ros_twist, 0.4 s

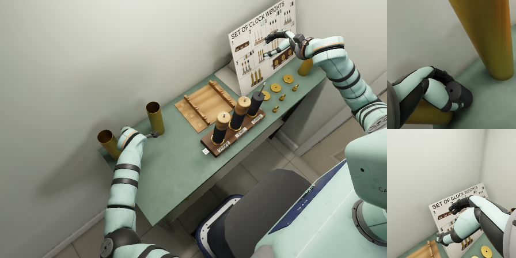R 470 -350 321, 62 44 -65, 57 -82 0, 58, tips 12 4 104, 20 75 106, 5 75 105. L 603 165 59, 0 -8 -100, -100 -2 0, 37, tips 12 -14 105, 20 -64 105, 4 -64 105. Base. Camera 186 235 866, 34 -31 -89, -65 -76 2

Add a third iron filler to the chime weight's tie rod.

right_twist: {linear: {x: -0.001, y: 0.000, z: 0.000}, angular: {x: 0.00, y: 0.00, z: 0.00}}
right_gripper: {position: 0.058}
right_thumb: {thumb_x: 0.000, thumb_y: 0.000, thumb_z: 0.000}
right_index: {index_x: 0.000, index_y: 0.000, index_z: 0.000}
right_middle: {middle_x: 0.000, middle_y: 0.000, middle_z: 0.000}
left_twist: {linear: {x: -0.079, y: -0.009, z: 0.114}, angular: {x: -0.19, y: -0.09, z: 0.39}}
left_gripper: {position: 0.023}
left_thumb: {thumb_x: 0.000, thumb_y: 0.000, thumb_z: 0.000}
left_index: {index_x: 0.000, index_y: 0.000, index_z: 0.000}
left_middle: {middle_x: 0.000, middle_y: 0.000, middle_z: 0.000}
cmd_vel: {linear: {x: 0.000, y: 0.000}, angular: {z: 0.000}}
